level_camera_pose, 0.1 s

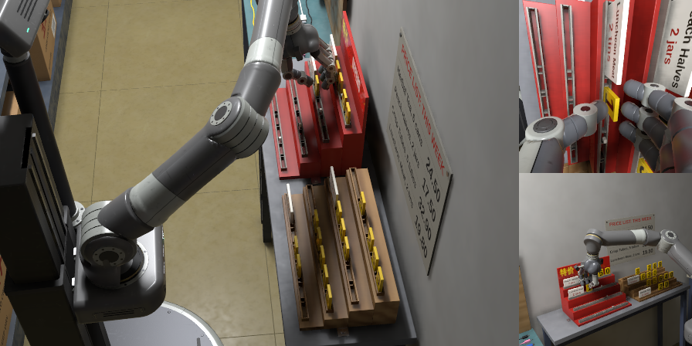R 105 1291 1523, 31 95 3, 95 -31 8, 16, tips 0 -9 174, 30 31 178, 0 31 178, -30 31 178. Camera 1448, -2 73 68, 100 2 0
R526823631531595503595469508016t500500500i500500500m500500500r500500500

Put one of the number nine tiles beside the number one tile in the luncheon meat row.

R526818627531595503595468508017
